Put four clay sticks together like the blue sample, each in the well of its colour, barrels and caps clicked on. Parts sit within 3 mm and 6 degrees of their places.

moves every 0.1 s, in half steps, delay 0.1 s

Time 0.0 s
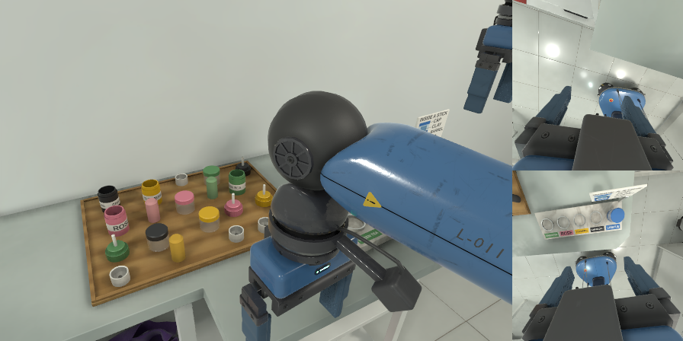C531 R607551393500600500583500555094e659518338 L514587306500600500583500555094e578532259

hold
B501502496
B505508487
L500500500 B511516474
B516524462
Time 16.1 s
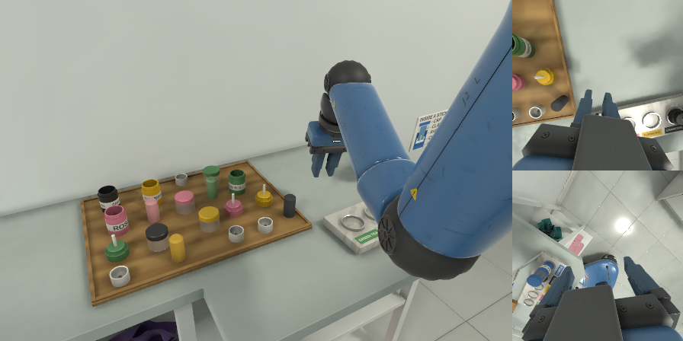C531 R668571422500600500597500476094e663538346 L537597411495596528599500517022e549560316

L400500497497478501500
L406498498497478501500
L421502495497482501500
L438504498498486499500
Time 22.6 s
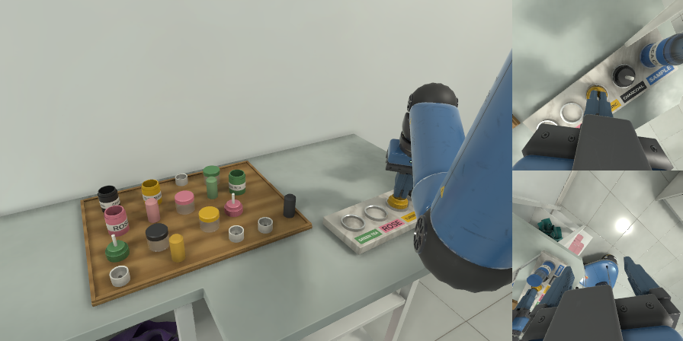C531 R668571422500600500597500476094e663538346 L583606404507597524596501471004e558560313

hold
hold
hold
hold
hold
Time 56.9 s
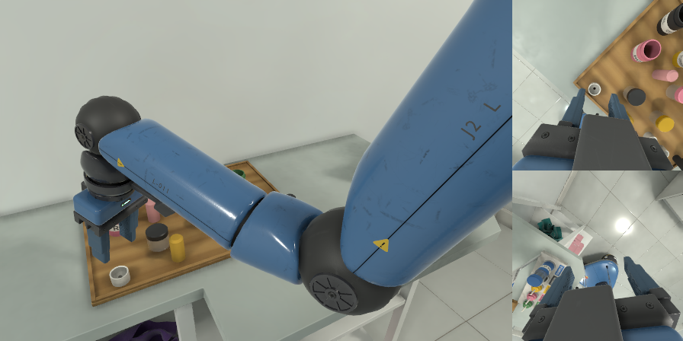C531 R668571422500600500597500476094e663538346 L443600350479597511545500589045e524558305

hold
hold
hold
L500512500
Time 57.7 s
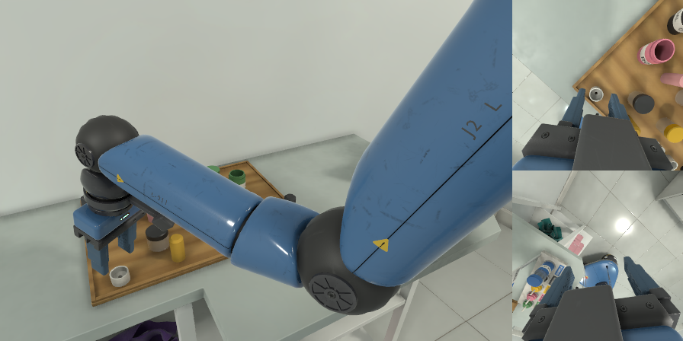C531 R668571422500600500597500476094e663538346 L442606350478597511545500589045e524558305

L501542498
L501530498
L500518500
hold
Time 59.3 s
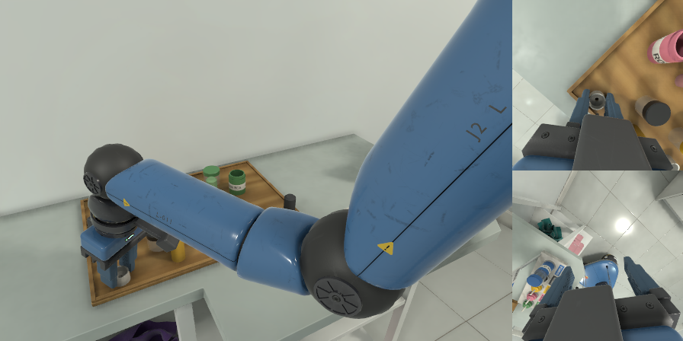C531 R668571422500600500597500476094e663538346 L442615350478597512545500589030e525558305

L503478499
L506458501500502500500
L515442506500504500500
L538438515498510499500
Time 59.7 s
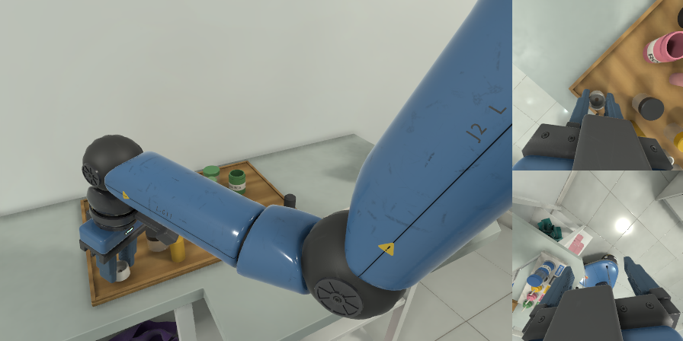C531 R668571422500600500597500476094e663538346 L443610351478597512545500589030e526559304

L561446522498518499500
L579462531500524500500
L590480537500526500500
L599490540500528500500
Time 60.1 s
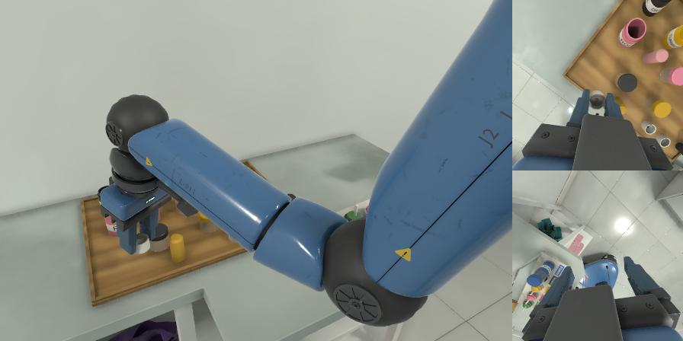C531 R668571422500600500597500476094e663538346 L455598355479597514556500583030e532560303

L604494540501530498500
L604496540501530498500
L604494540501530498500
L604494540501530498500
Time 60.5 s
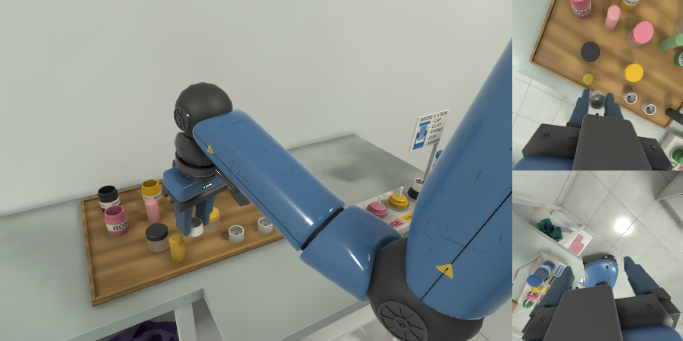C531 R668571422500600500597500476094e663538346 L477597364482597518572500569030e542562299

L605494543501530498500
L605496543500530500500
L604496540500530500500
L604496540501530498500
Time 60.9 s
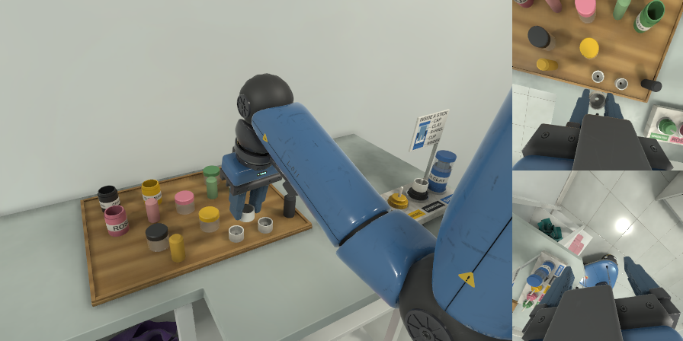C531 R668571422500600500597500476094e663538346 L500595373487597521586501551030e548563295

L606494541501530498500
L606494541501530498500
L606494541501530498500
L603494542499530497500
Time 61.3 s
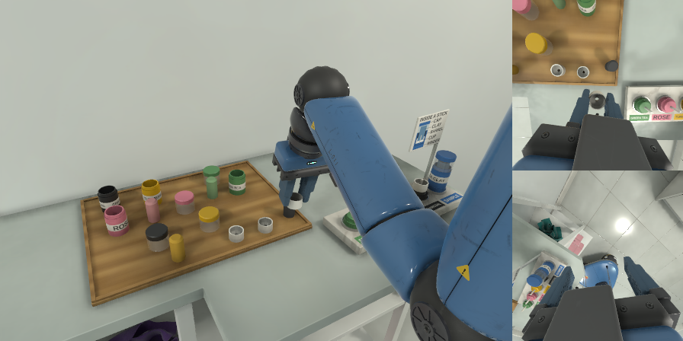C531 R668571422500600500597500476094e663538346 L526594382492597524596501528030e550563295

L606494541499530497500
L606494541501530498500
L606494541501530498500
L606496541500530500500
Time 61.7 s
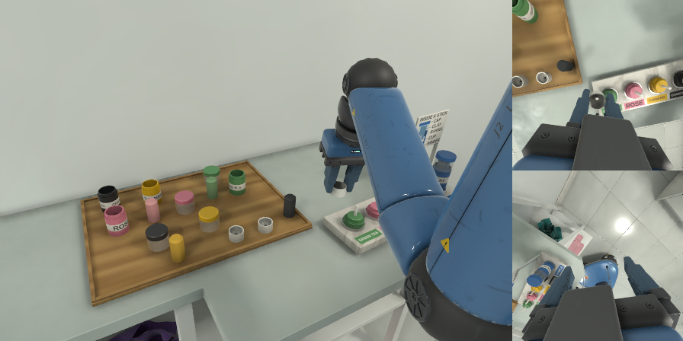C531 R668571422500600500597500476094e663538346 L546593390498597525600500508030e551563300

L606494541500530500500
L602494539501530498500
L596494538501528498500
L581500532501524498500
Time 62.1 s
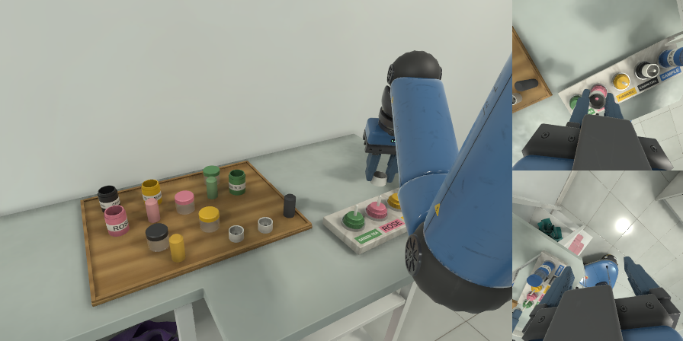C531 R668571422500600500597500476094e663538346 L572592399504597524599500483030e556561312

L562508525501518498500
L536520514500510500500
L516526505500504500500
L504520500
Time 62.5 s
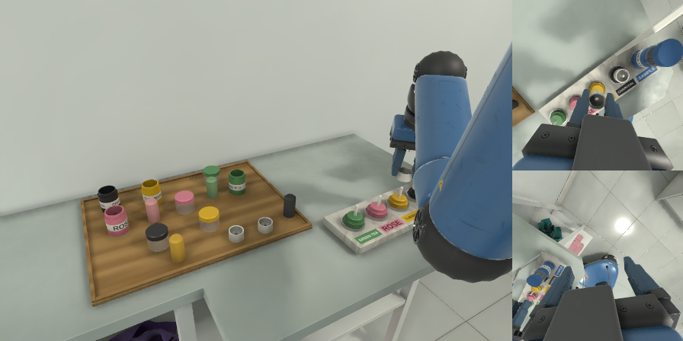C531 R668571422500600500597500476094e663538346 L583595404506597524596500472030e558559316

L500510500
L498504499
hold
hold
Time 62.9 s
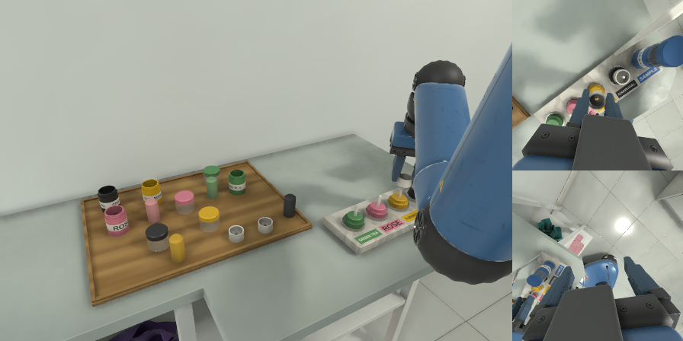C531 R668571422500600500597500476094e663538346 L584597404507597524596500472030e558560315

hold
L500506500
L499512497501500498500
L499516497
L500516500
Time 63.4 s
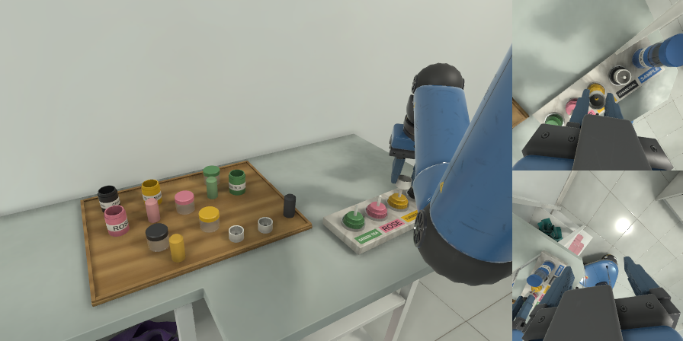C531 R668571422500600500597500476094e663538346 L584599404507597524596500472030e558560314

L500518500
L500518500
L500518500
L498518499
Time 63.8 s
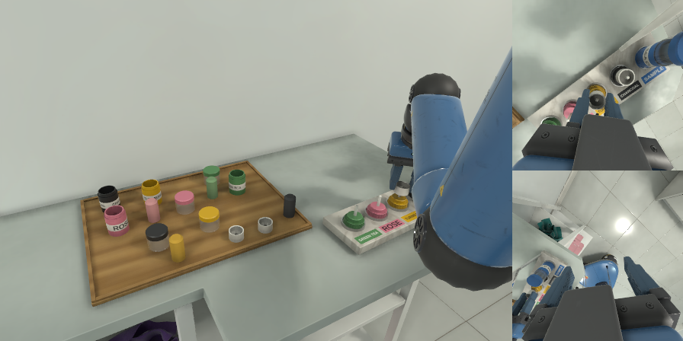C531 R668571422500600500597500476094e663538346 L584603404508597524596500472030e558560314

L498514499
L500508500
hold
hold
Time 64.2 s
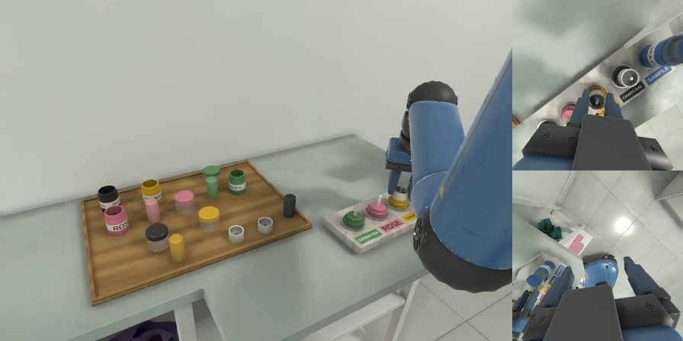C531 R668571422500600500597500476094e663538346 L583605404508597524596500472030e557560313

L501502498500500500512
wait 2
L500502500
hold
L500500500
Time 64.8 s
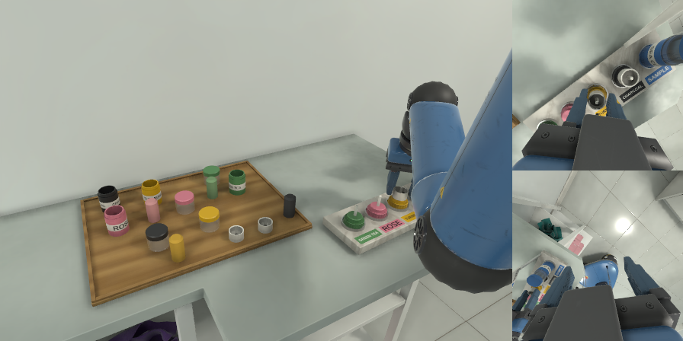C531 R668571422500600500597500476094e663538346 L583606404507597524596500472042e557560313

hold
hold
L500490500
L500478500
L497462498
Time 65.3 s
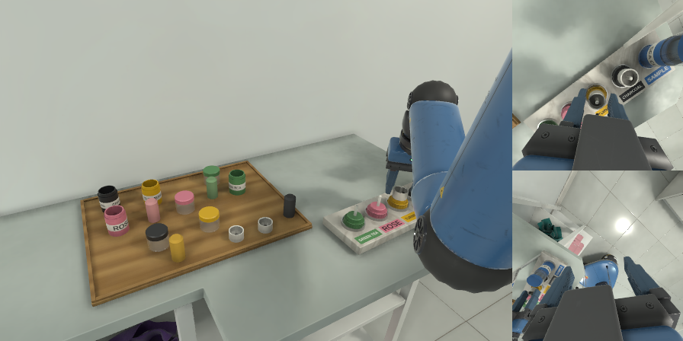C531 R668571422500600500597500476094e663538346 L583604404508597524596500472042e557560313

L492452498498498499500
L478460494500494500500
L462478489500490500500
L440492483500484500500
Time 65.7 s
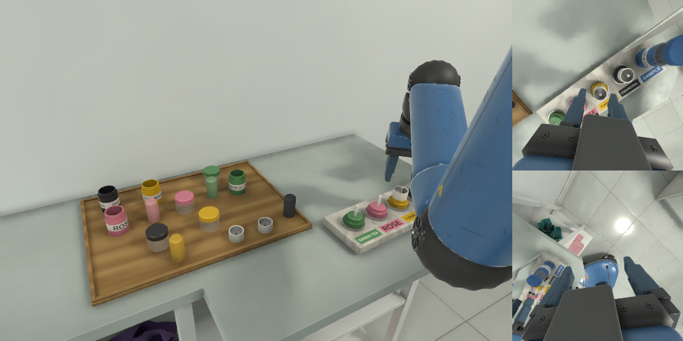C531 R668571422500600500597500476094e663538346 L580596403507597525597500475042e557560314

L422498479500478500503
L409502474499474502500
L401502472499472502500
L396502471500472500500
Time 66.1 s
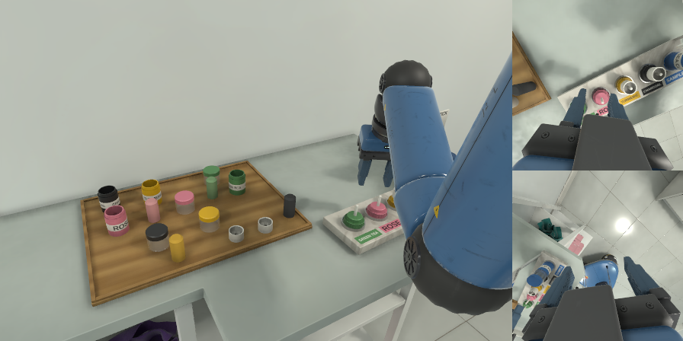C531 R668571422500600500597500476094e663538346 L562596398503597525600500492045e553562308

L398502472500472500500
L399502471499472502500
L397502470499472502500
L396502471499470502500
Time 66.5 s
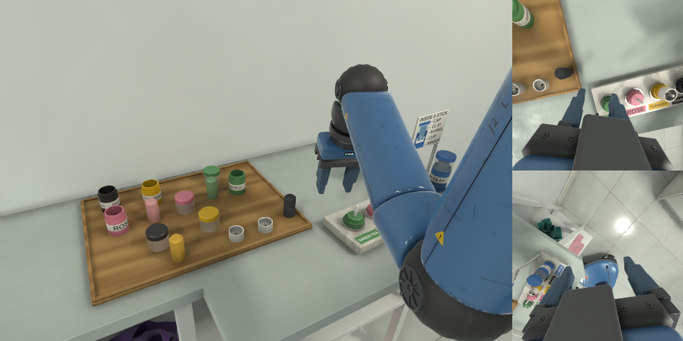C531 R668571422500600500597500476094e663538346 L540596392498597525599499513045e550563302

L396500471499470502500
L396500471500472500500
L396502471500472500500
L401502472499472502500
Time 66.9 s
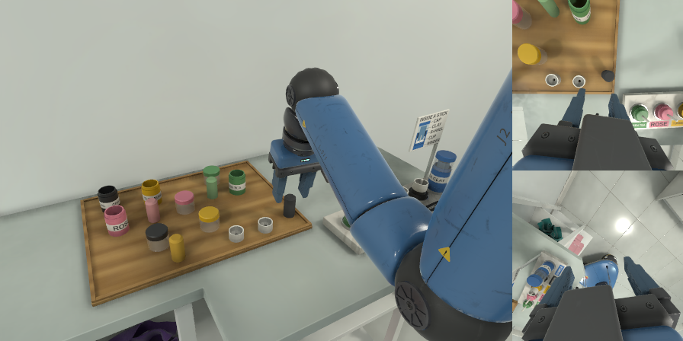C531 R668571422500600500597500476094e663538346 L517596385493597524594499534045e548563300

L409502474499474502500
L422504479501478503500
L437506484501482503500
L457512486499488502500
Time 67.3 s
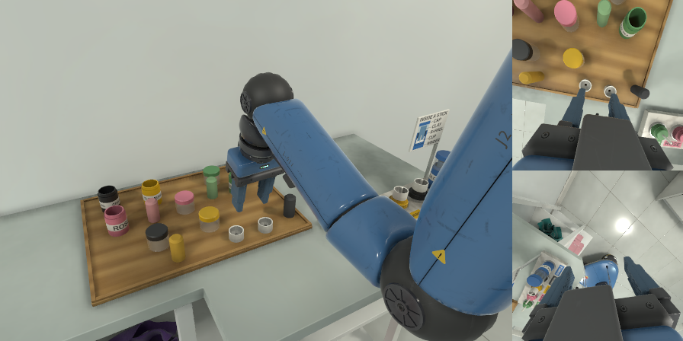C531 R668571422500600500597500476094e663538346 L496598380488597522585499552045e544562302

L475514492499492502500
L488512497
L496506500
L500504500
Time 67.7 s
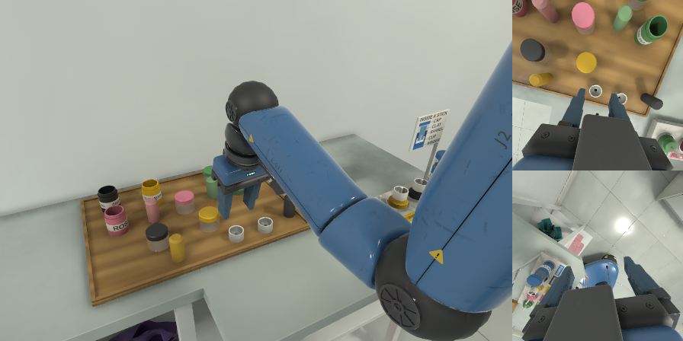C531 R668571422500600500597500476094e663538346 L493600379486597521583500555045e543562302

hold
hold
hold
L498510499
L497524501
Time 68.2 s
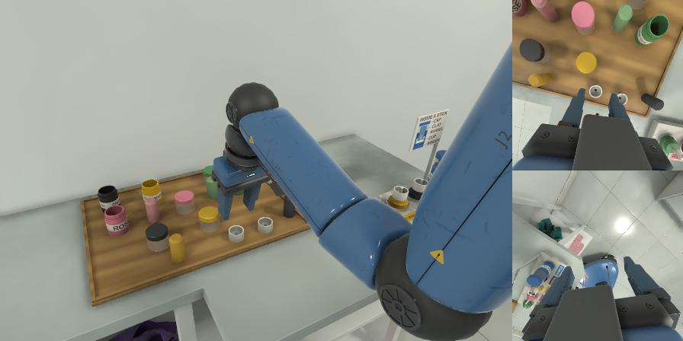C531 R668571422500600500597500476094e663538346 L493601379486597521583500555045e544562302

L498534499
L500540500
L500544500
L501542498
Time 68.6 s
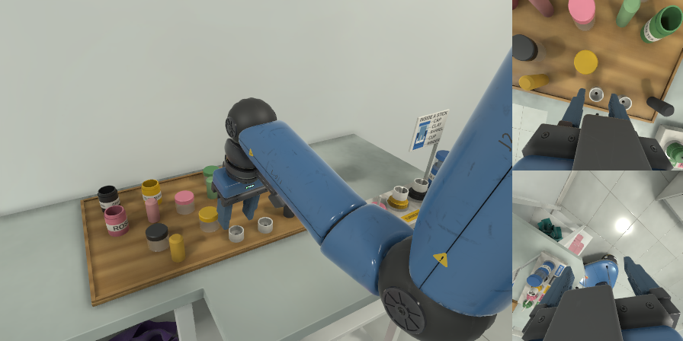C531 R668571422500600500597500476094e663538346 L492607379486597521583500555045e544562301

L501532498
L500518500
L500506500
hold
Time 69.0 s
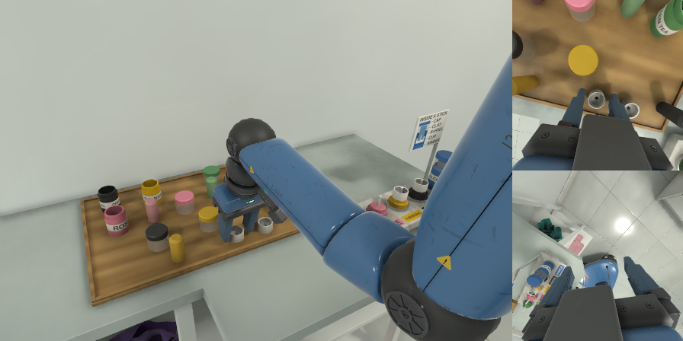C531 R668571422500600500597500476094e663538346 L492615379486597521583500555045e545563300

L501500498500500500482
hold
hold
hold
hold
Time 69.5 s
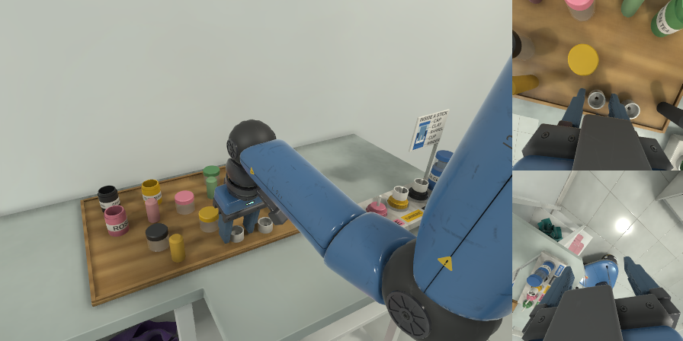C531 R668571422500600500597500476094e663538346 L493615379486597521583500555032e545563300

hold
hold
L500498500501500498496
hold
L500500500500500500500
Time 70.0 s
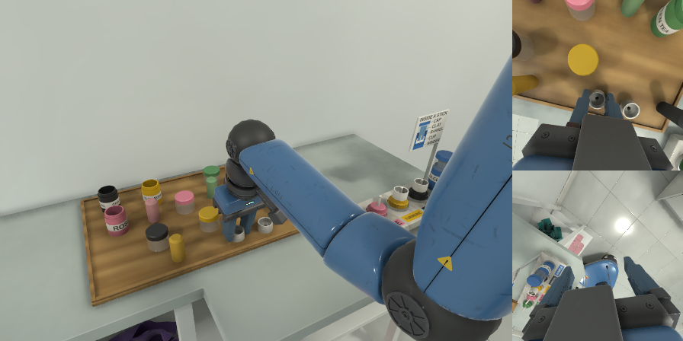C531 R668571422500600500597500476094e663538346 L493615379487597521583499555030e545563300

L500500500
L500498500
L500488500
L500476500
L506458501500502500500
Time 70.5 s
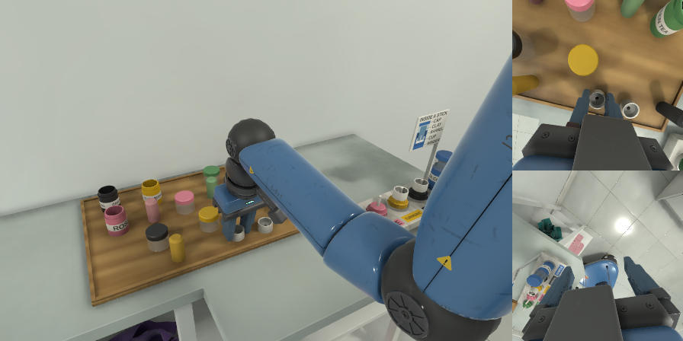C531 R668571422500600500597500476094e663538346 L492614379487597521584500555030e544563300

L515442502500504500500
L537440508500510500500
L562446513500516500500
L585464518500522500500
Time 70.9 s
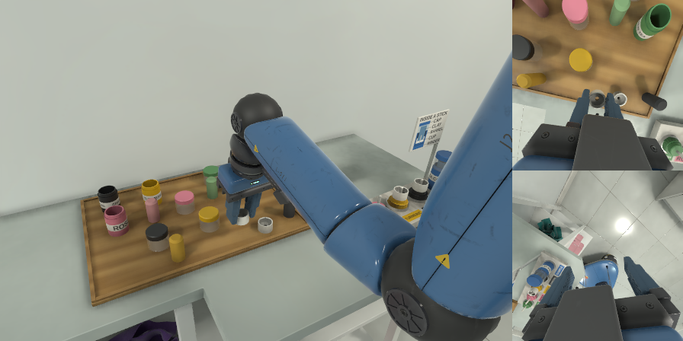C531 R668571422500600500597500476094e663538346 L498601380487597522586500550030e546563300

L597478520498526499500
L605486523498528499500
L609488525501530498500
L609488525501530498500
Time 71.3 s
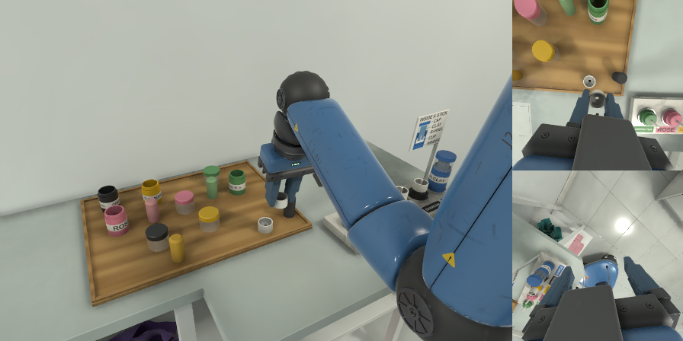C531 R668571422500600500597500476094e663538346 L517597384491597523594501535030e548563299

L610488523501528498500
L610488523501528498500
L611486524501530498500
L607486524500530500500
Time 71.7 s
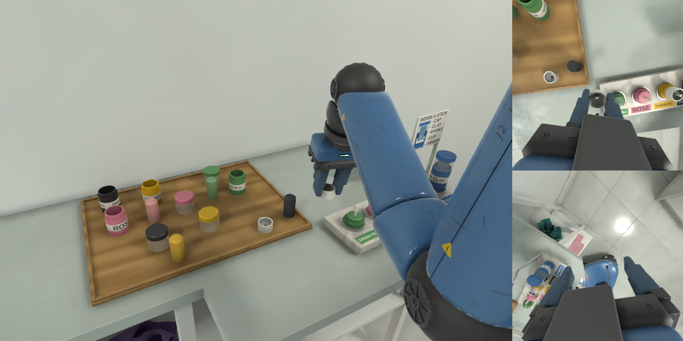C531 R668571422500600500597500476094e663538346 L541594389496597525599500514030e550563299

L602490523498528499500
L586498520499522497500
L568506515501518498500
L542516508501512498500
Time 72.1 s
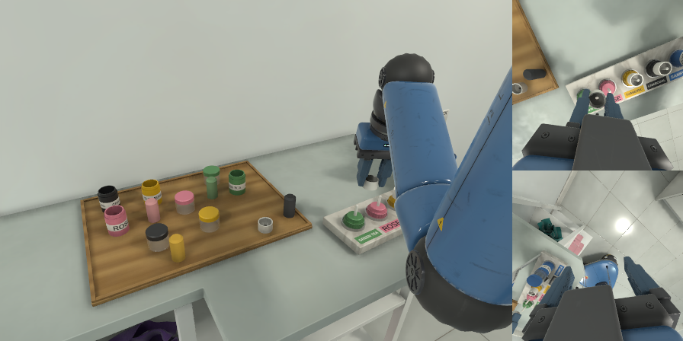C531 R668571422500600500597500476094e663538346 L563592393501597524600500494030e553562304

L519524504
L504520500
L500512500
hold
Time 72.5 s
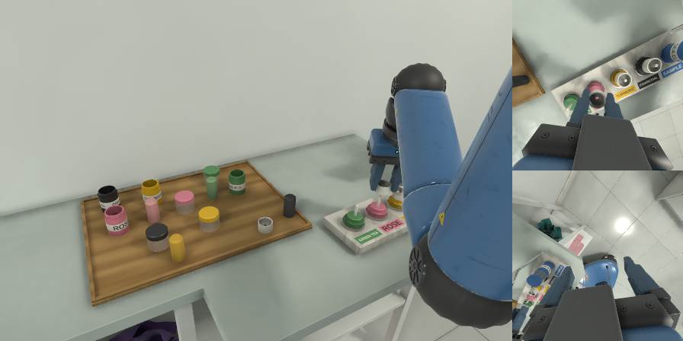C531 R668571422500600500597500476094e663538346 L569596395503597524599499489030e554562305

hold
hold
L498504499501500503500
L498512499
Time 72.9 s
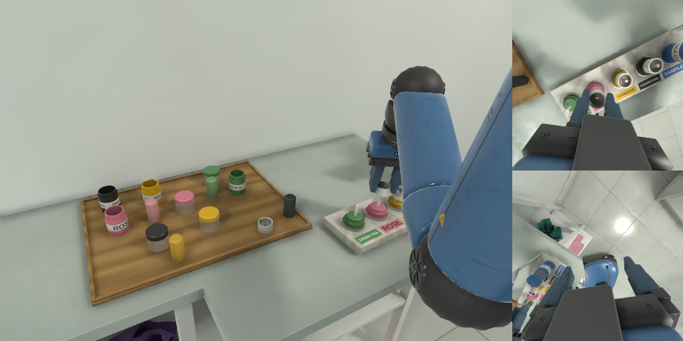C531 R668571422500600500597500476094e663538346 L569597395503597525599500489030e554562304

L500516500
L500518500
L500518500
L500518500
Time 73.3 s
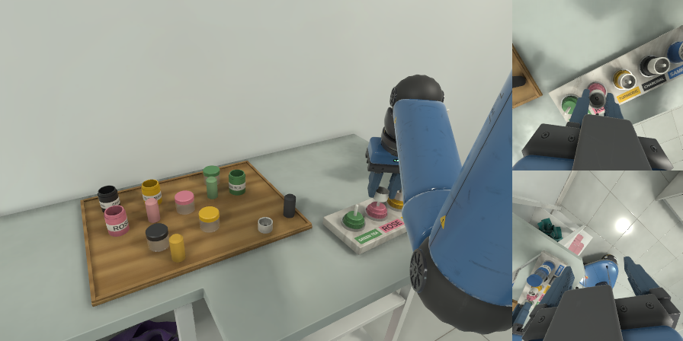C531 R668571422500600500597500476094e663538346 L569601395502597525599501489030e553562304

L500518500
L501518498
L500514500
L500508500
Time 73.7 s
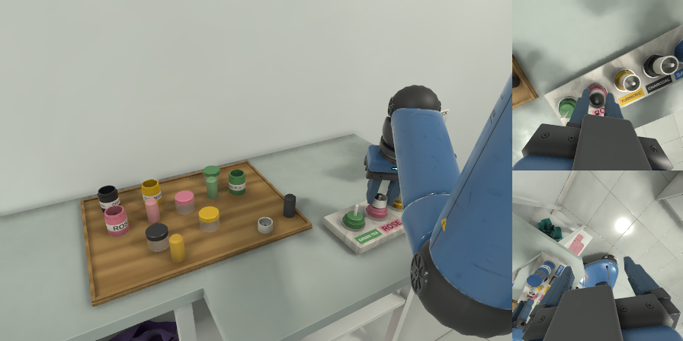C531 R668571422500600500597500476094e663538346 L569605395502597525599501489030e553562303

hold
hold
L500502500500500500512
hold
hold
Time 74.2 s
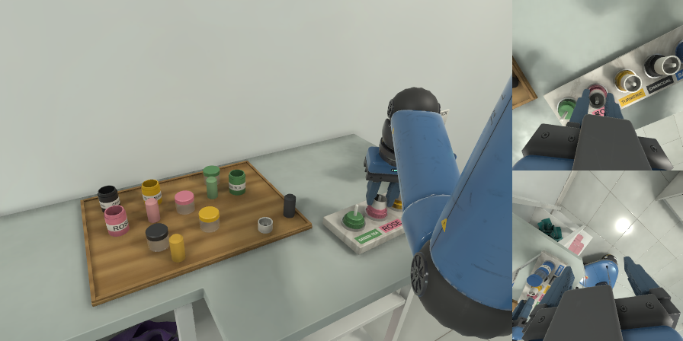C531 R668571422500600500597500476094e663538346 L569605395502597525599501489031e553562303

hold
hold
hold
L499488497
L499476497
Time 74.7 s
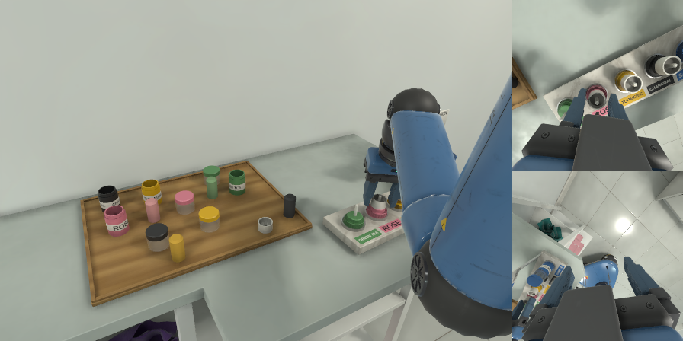C531 R668571422500600500597500476094e663538346 L569606395502597525599501489042e553562303

L497464498
L491456499500498500500
L476468497500494500500
L459486494500490500500
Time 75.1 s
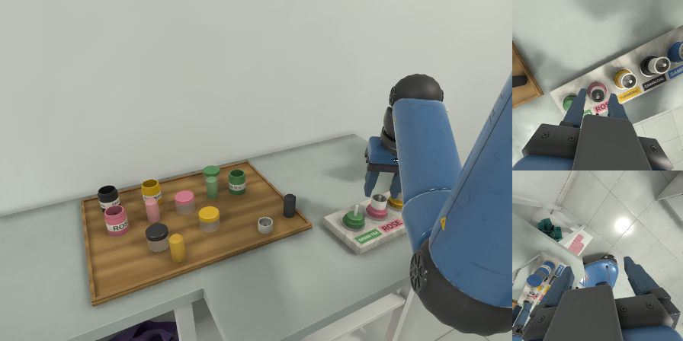C531 R668571422500600500597500476094e663538346 L568599395502597525599501489042e553562304

L436496490500484500500
L415498487500480500503
L400500485500476500500
L394500484500474500500
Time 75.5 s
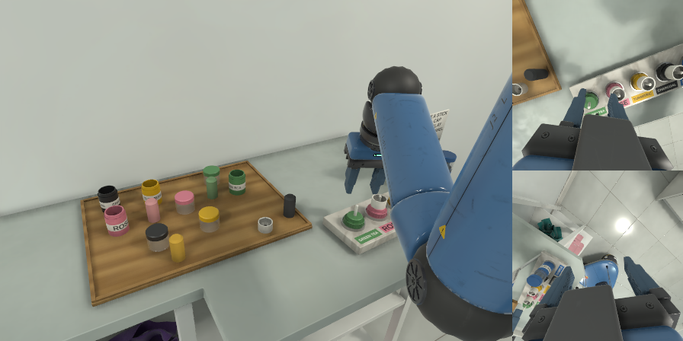C531 R668571422500600500597500476094e663538346 L554597393500597525600500500042e551563301

L392500483500472500500
L392500483499472502500
L395500485499474502500
L401500486500476500500
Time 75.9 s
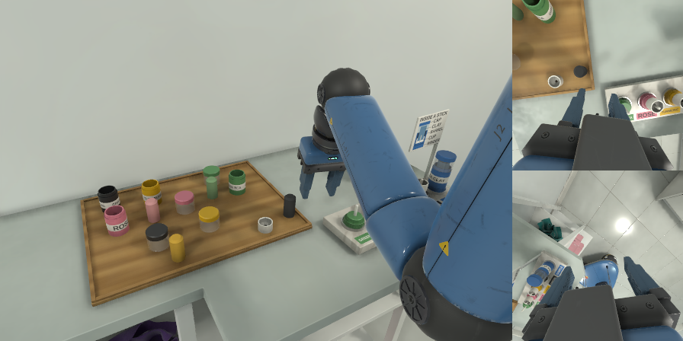C531 R668571422500600500597500476094e663538346 L528597389494597524597500523045e548563300

L414502489500478500500
L429504491499482502500
L451510492499488502500
L471514494499492502500
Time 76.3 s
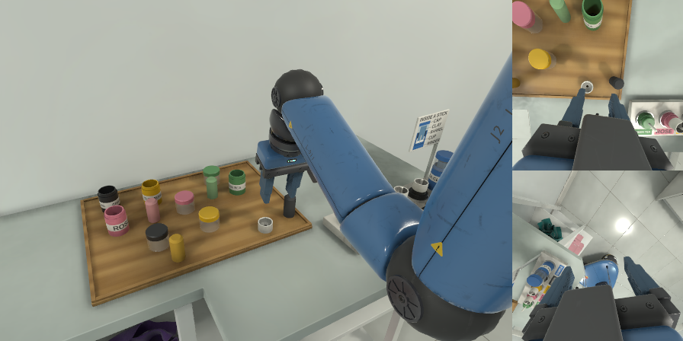C531 R668571422500600500597500476094e663538346 L510598387491597523593500537045e546562302

L486512496
L496508500
L500504500
hold
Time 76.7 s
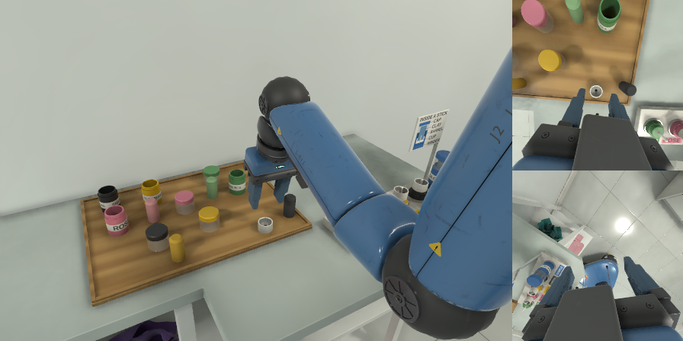C531 R668571422500600500597500476094e663538346 L508600386490597522592500540045e546562302

hold
L500512500
L500524500
L500534500
